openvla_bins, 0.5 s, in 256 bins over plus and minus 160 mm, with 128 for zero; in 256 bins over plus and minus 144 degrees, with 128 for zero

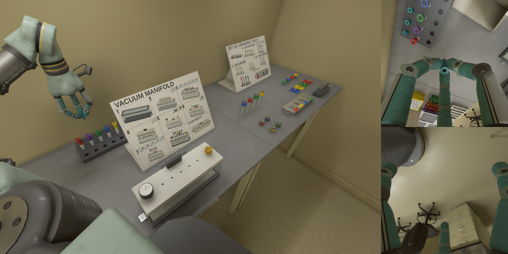R 530 178 57, 1 74 68, 89 30 -34, 142, tips 0 -84 145, 73 42 146, -72 42 146. L -377 -50 585, -1 73 69, 99 -7 8, 9, tips 0 12 146, 11 -6 146, -12 -6 146. Base. Head 35 42. Camera 612, 0 -74 -68

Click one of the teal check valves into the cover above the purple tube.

129 128 128 128 128 128 255 128 128 128 128 128 128 128 128 128 218 155 120 128 128 128 0 128 128 128 128 128 128 128 128 128 128 128 128 128 128
